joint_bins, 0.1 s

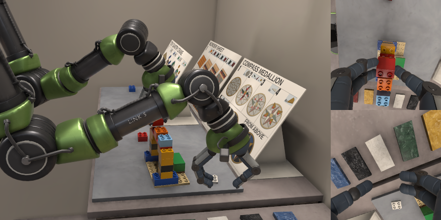R joints 6 11 103 -15 -77 -158, 581 -299 89, 0 0 -100, -88 48 0, 42, tips 0 -30 129, 12 29 130, -12 29 130. L joints -34 15 110 -18 -89 -157, 512 -33 158, -1 0 -100, 99 -10 -1, 25, tips 0 21 144, 12 -21 146, -12 -21 146. Torso joints 646. Base. Camera 240 -845 495, 32 88 -34, 94 -33 3

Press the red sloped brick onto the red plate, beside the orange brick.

128 128 128 128 128 128 84 128 128 128 128 128 128 128 128 128 128 128 128 128 128 128 21 128 128 128 128 128 128 128 128 128 128 128 128 128
